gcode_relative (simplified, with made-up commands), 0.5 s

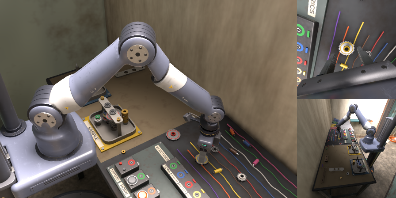R 506 -271 49, 0 0 -100, 78 62 0, 61. Base. Camera -48 -752 939, 40 63 -67, 85 -53 1

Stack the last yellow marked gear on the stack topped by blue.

G91 G1 X0.1 Y1.5 Z-13.4 A0.0 B0.0 C0.0 S61.7
